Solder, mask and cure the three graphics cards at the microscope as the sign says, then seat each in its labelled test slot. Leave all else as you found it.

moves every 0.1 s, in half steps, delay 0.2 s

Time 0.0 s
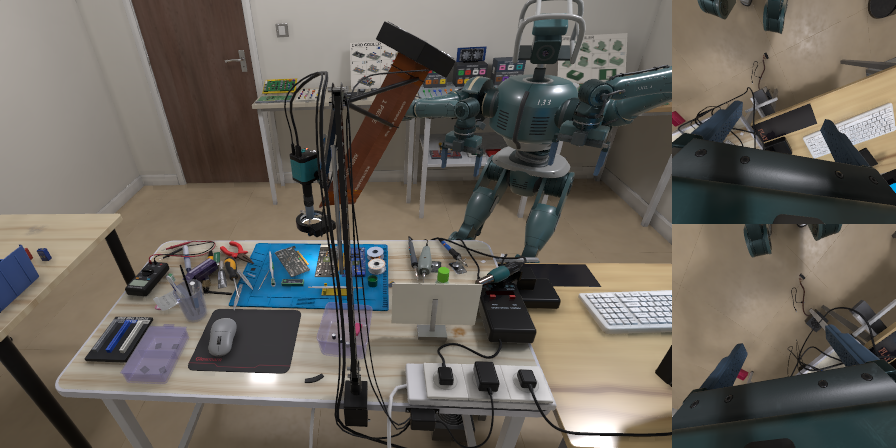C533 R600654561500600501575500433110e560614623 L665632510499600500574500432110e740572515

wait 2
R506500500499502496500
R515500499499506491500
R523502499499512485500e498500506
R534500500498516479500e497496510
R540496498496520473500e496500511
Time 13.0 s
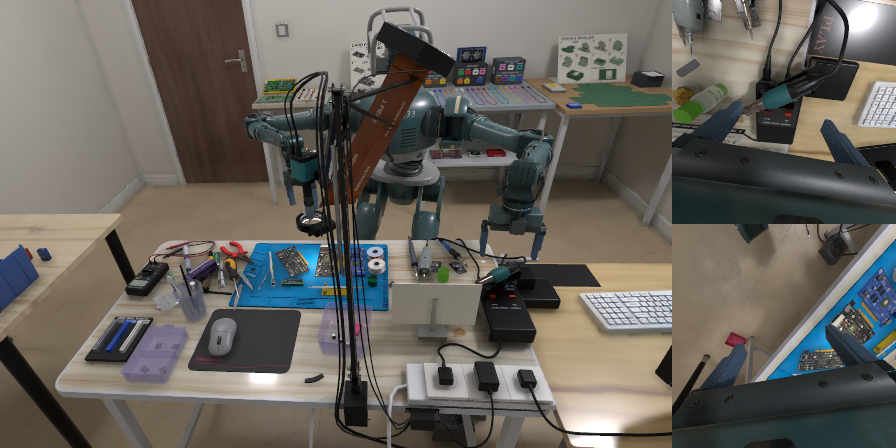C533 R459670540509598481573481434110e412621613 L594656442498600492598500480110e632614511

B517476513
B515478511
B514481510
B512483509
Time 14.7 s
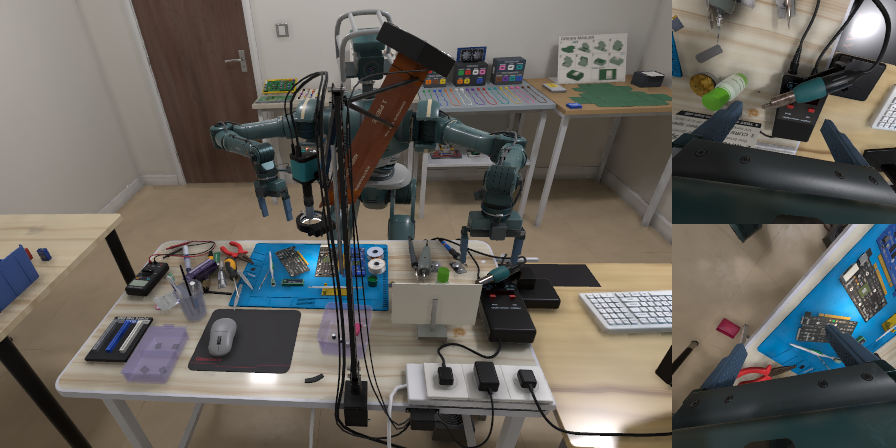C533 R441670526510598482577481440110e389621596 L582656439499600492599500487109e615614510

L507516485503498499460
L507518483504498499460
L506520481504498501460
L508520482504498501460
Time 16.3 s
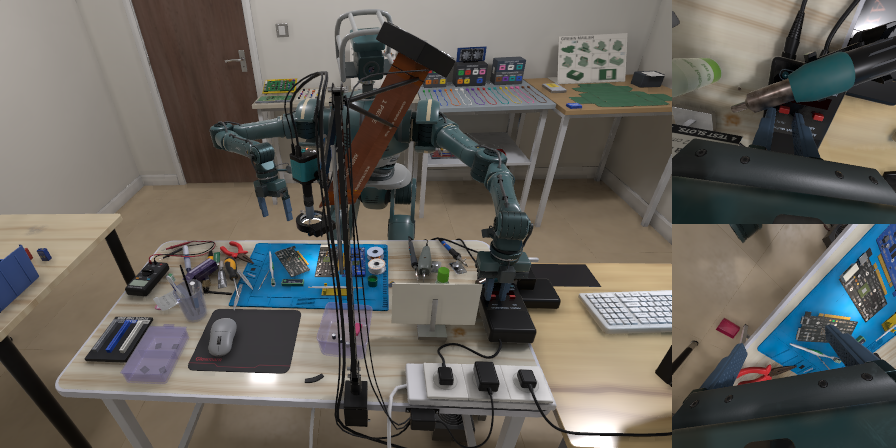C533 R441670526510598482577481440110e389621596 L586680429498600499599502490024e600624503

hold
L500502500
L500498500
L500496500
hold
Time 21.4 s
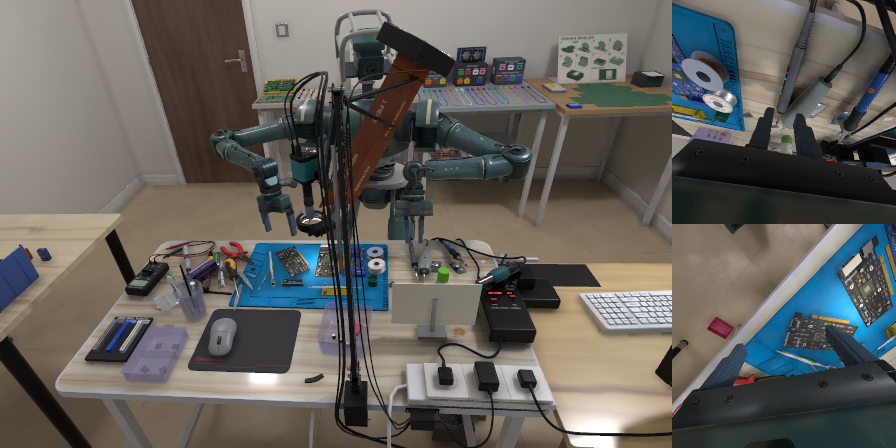C533 R444679517511598482579481442110e391624586 L547678492495586449600502493029e625628518

L501542523
L502542521
L501534517e494512500
L500524513501500498500
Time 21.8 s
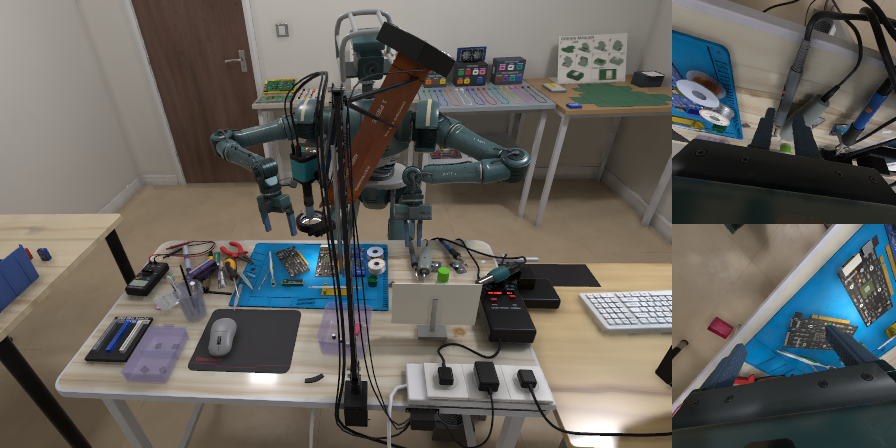C533 R444679517511598482579481442110e391624586 L547686497495586450600502493026e625632518

L500512506
L499506502
L500502500
hold
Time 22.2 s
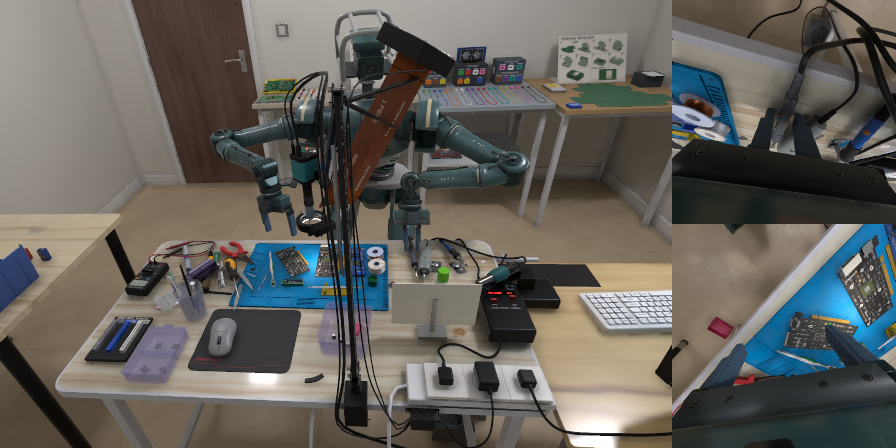C533 R444679517511598482579481442110e391624586 L547691499496586450600501493026e624633518

L500500500500500500474
hold
hold
hold
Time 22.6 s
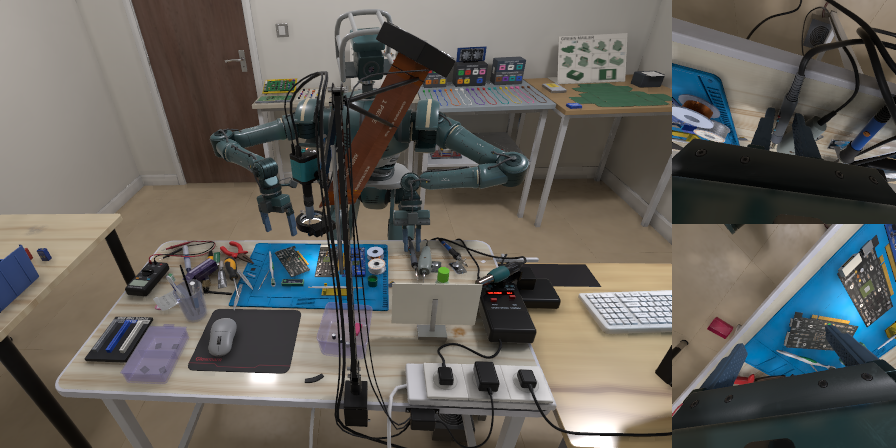C533 R444679517511598482579481442110e391624586 L547691499496586450600501493019e624633518

hold
hold
L501494498
L499484496502502501500
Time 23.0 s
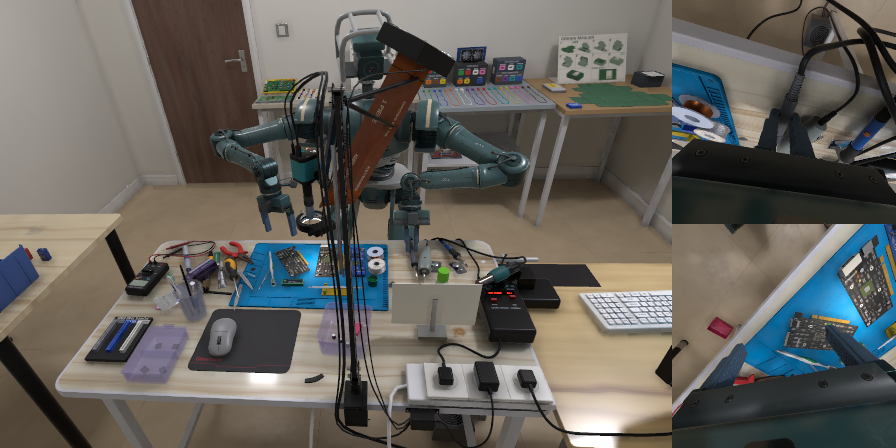C533 R444679517511598482579481442110e391624586 L547691499496586450600501493016e624633518

L499468491507508498500
L499452491516516497500
L499440496523526495500
L501436504527534494500
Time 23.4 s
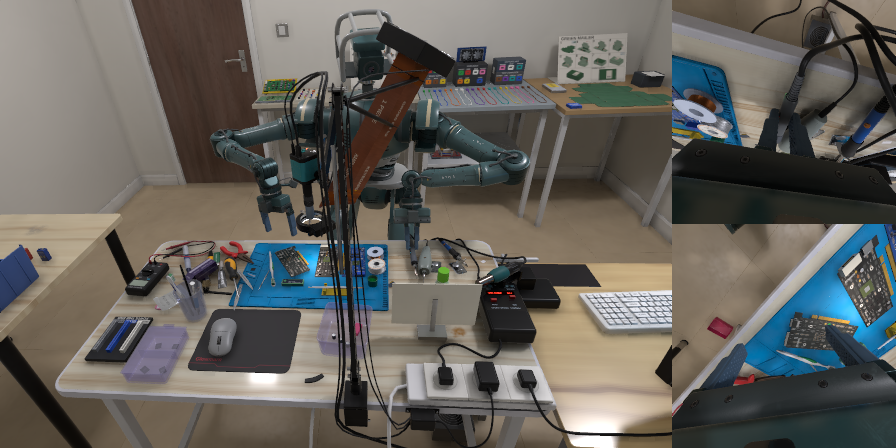C533 R444679517511598482579481442110e391624586 L547686498494588454599500489016e625629518

L501442515528538490500
L500452525529540488500
L500462534525542487500
L499470535523544486500e487478488
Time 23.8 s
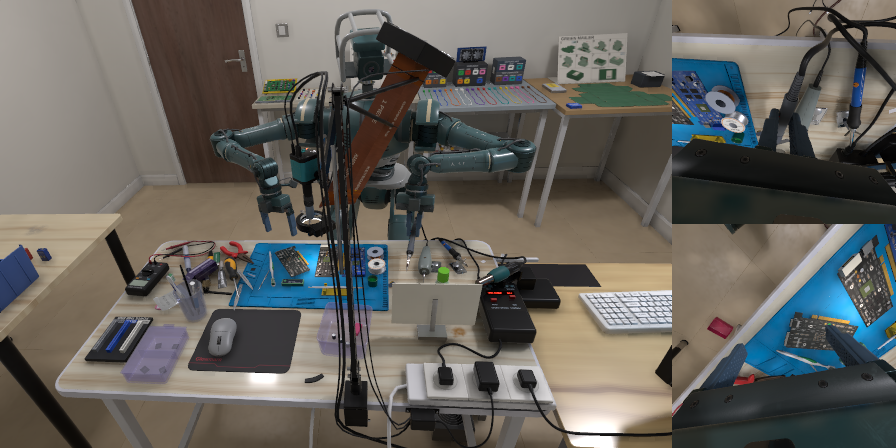C533 R444679517511598482579481442110e391624586 L547673499491596474593499463016e627621519

Re500500500 L502478534521542486500e485480487
L501486530518536489500
L502502521513524492500
L501516511508514494500
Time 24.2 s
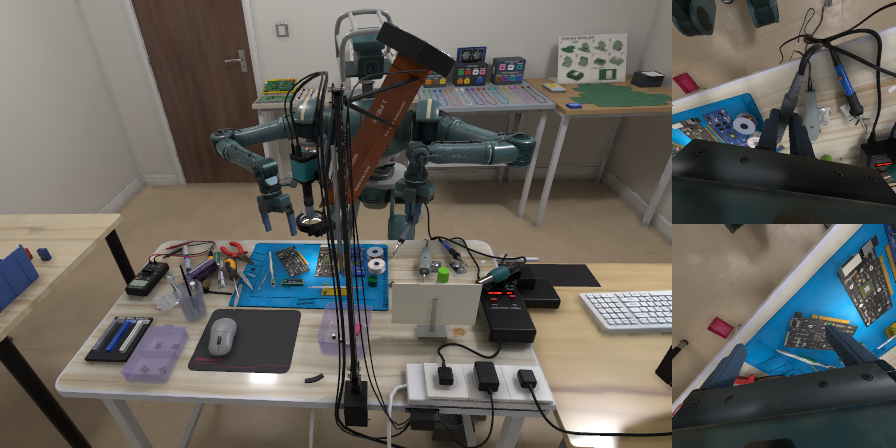C533 R443679517511598482579481442110e391625586 L548667507496600493576499435016e624617516

L501522504
L499520502
hold
hold
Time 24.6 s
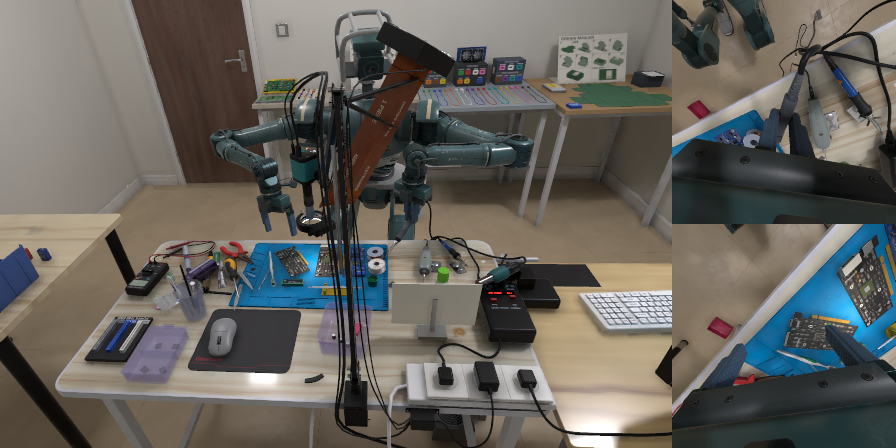C533 R444679517511598482579481442110e391624586 L548670509499600499570500428016e623619515

hold
hold
hold
hold
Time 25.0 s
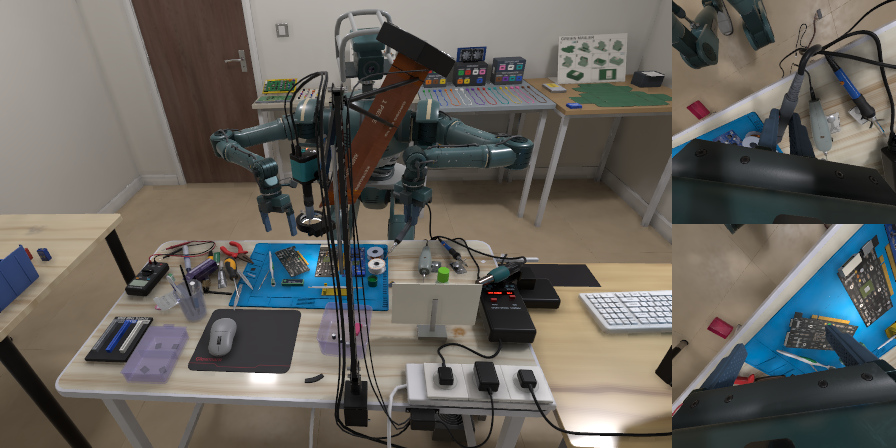C533 R444679517511598482579481442110e391624586 L548671509499600499570500428016e623619515

hold
hold
hold
hold
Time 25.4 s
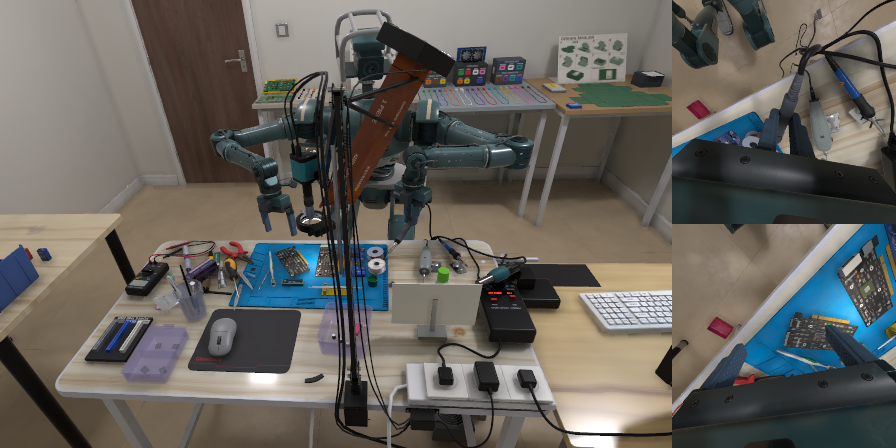C533 R444679517511598482579481442110e391624586 L548671509499600499570500428016e623619515

hold
hold
hold
hold
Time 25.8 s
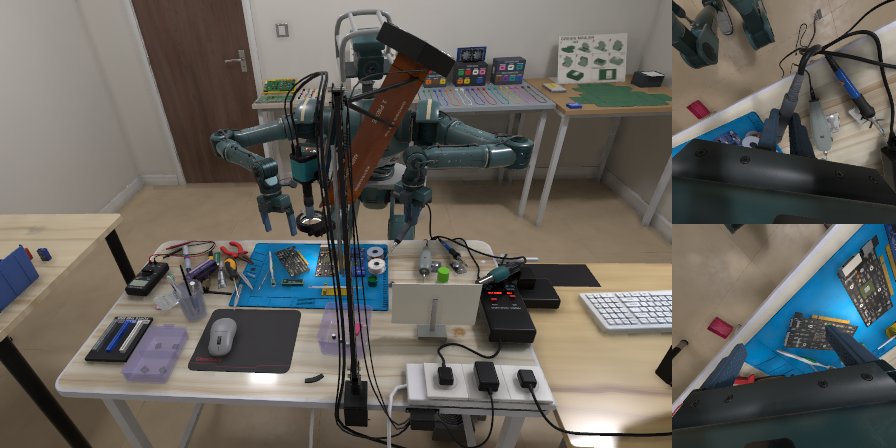C533 R444679517511598482579481442110e391624586 L548671509499600499570500428016e623619515

hold
hold
hold
hold
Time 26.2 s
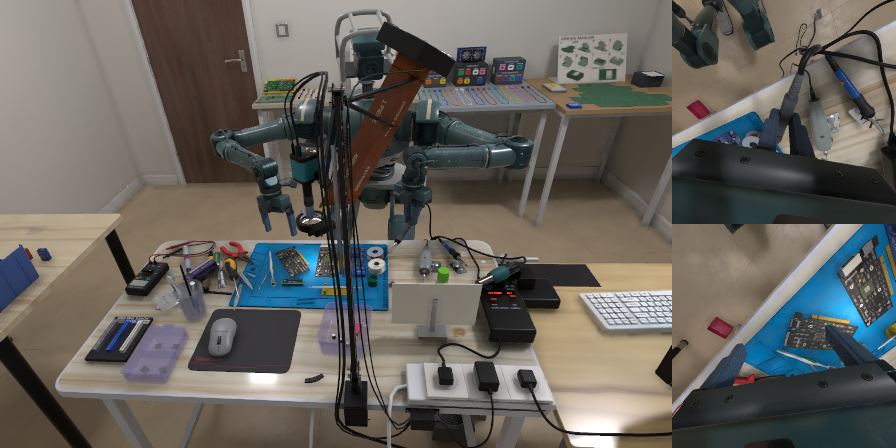C533 R444679517511598482579481442110e391624586 L548671509499600499570500428016e623619515

hold
hold
hold
hold
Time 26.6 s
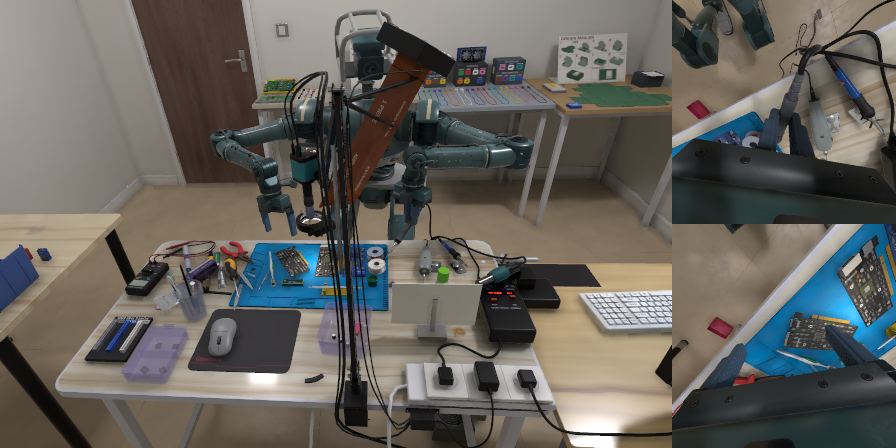C533 R444679517511598482579481442110e391624586 L548671509499600499570500428016e623619515

hold
hold
hold
hold
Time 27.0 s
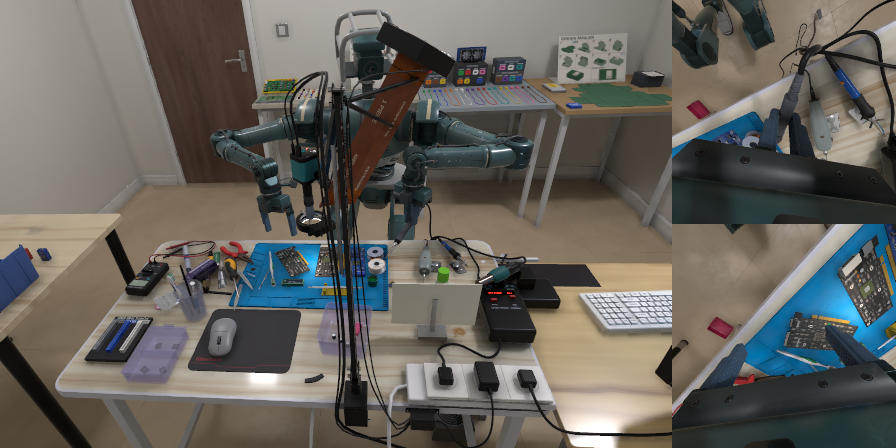C533 R444679517511598482579481442110e391624586 L548671509499600499570500428016e623619515

hold
hold
hold
hold
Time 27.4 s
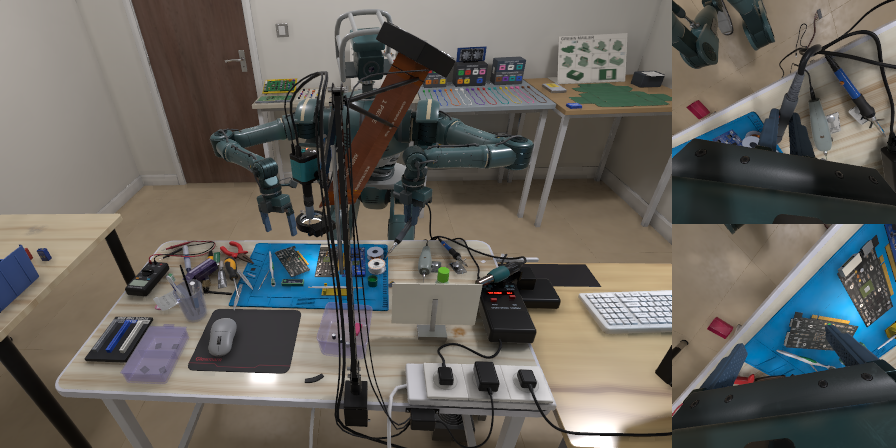C533 R444679517511598482579481442110e391624586 L548671509499600499570500428016e623619515

hold
hold
hold
hold
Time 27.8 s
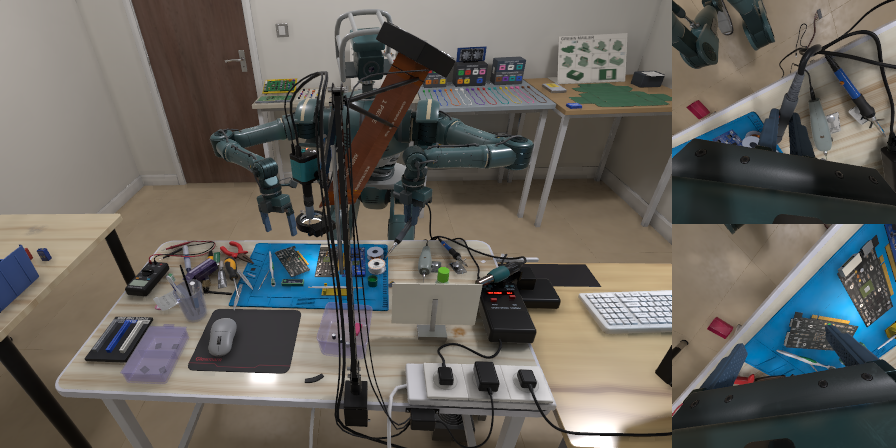C533 R444679517511598482579481442110e391624586 L548671509499600499570500428016e623619515

hold
hold
hold
hold
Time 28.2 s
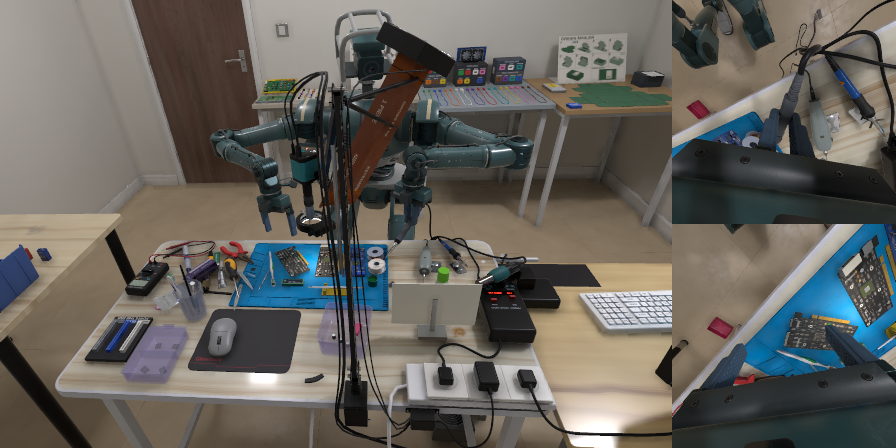C533 R444679517511598482579481442110e391624586 L548671509499600499570500428016e623619515

hold
hold
hold
hold
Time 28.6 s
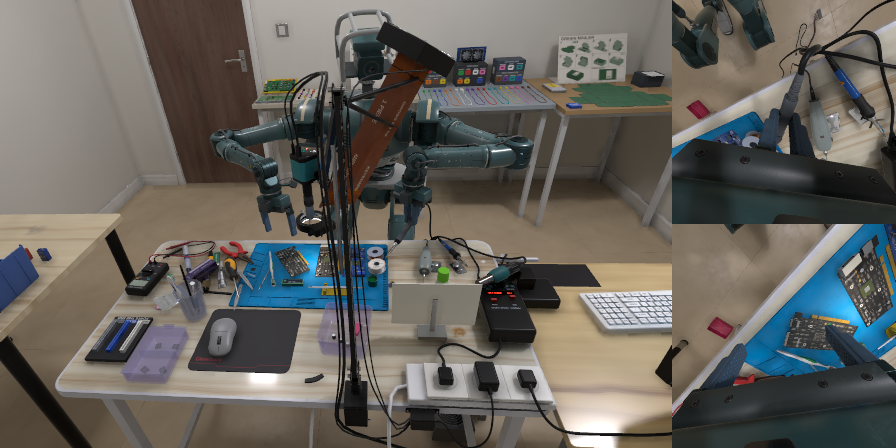C533 R444679517511598482579481442110e391624586 L548671509499600499570500428016e623619515

hold
hold
hold
hold
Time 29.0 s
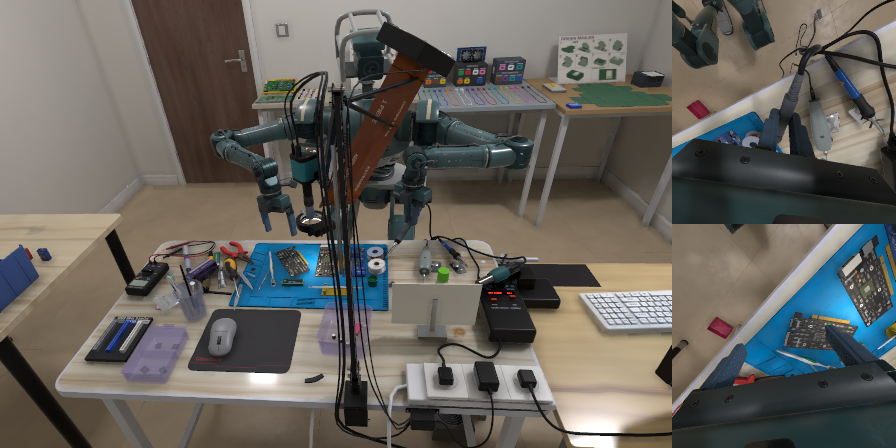C533 R444679517511598482579481442110e391624586 L548671509499600499570500428016e623619515

hold
hold
hold
hold
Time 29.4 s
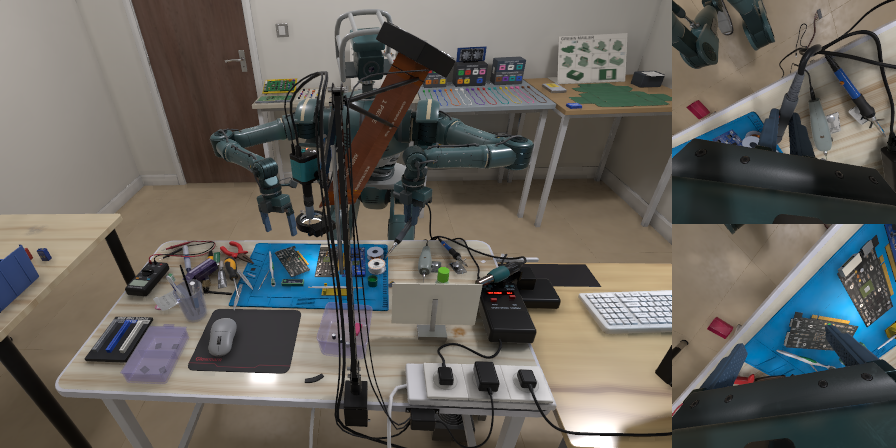C533 R444679517511598482579481442110e391624586 L548671509499600499570500428016e623619515

hold
hold
hold
hold
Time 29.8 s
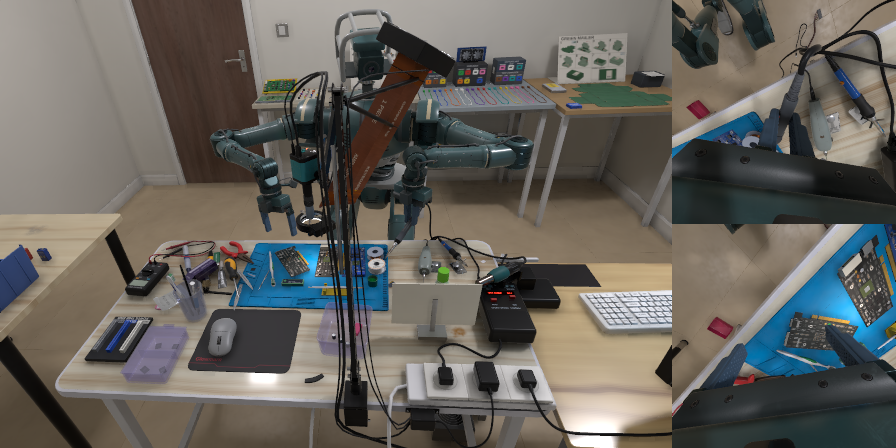C533 R444679517511598482579481442110e391624586 L548671509499600499570500428016e623619515

hold
hold
hold
hold
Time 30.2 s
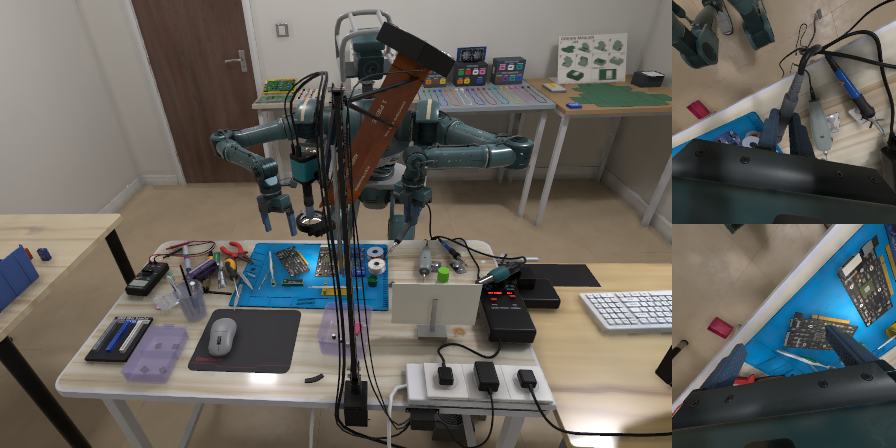C533 R444679517511598482579481442110e391624586 L548671509499600499570500428016e623619515

hold
hold
hold
hold
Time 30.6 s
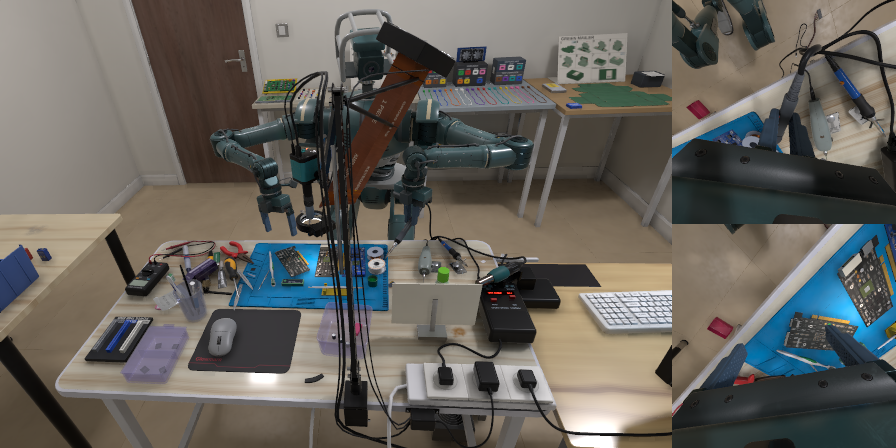C533 R444679517511598482579481442110e391624586 L548671509499600499570500428016e623619515

hold
hold
hold
hold
